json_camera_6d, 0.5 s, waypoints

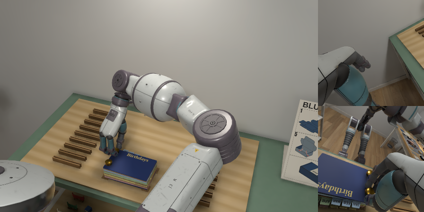R -162 158 1274, 1 79 61, -58 50 -65, 14, tips 21 40 153, 34 75 154, 9 74 154. L -714 -13 1235, 0 80 61, -21 59 -78, 119, tips 21 13 152, 30 -130 154, 6 -130 154. Base. Camera 985, 1 -80 -61
{"right": {"position": [-0.162, 0.158, 1.274], "rotation": [0.816, 0.345, -0.464, -0.578, 0.500, -0.645], "gripper": 0.014, "thumb": [0.021, 0.040, 0.153], "index": [0.034, 0.075, 0.154], "middle": [0.009, 0.074, 0.154]}, "left": {"position": [-0.714, -0.013, 1.235], "rotation": [0.978, 0.130, -0.164, -0.209, 0.591, -0.779], "gripper": 0.119, "thumb": [0.021, 0.013, 0.152], "index": [0.030, -0.130, 0.154], "middle": [0.006, -0.130, 0.154]}, "base": [0.000, 0.000, 0.000]}

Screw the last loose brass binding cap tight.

{"right": {"position": [-0.162, 0.158, 1.272], "rotation": [-0.104, 0.598, -0.795, -0.995, -0.064, 0.083], "gripper": 0.000, "thumb": [0.024, 0.064, 0.145], "index": [0.032, 0.065, 0.150], "middle": [0.009, 0.063, 0.149]}, "left": {"position": [-0.714, -0.013, 1.235], "rotation": [0.978, 0.131, -0.163, -0.209, 0.591, -0.779], "gripper": 0.119, "thumb": [0.021, 0.013, 0.152], "index": [0.030, -0.130, 0.154], "middle": [0.006, -0.130, 0.154]}, "base": [0.000, 0.000, 0.000]}
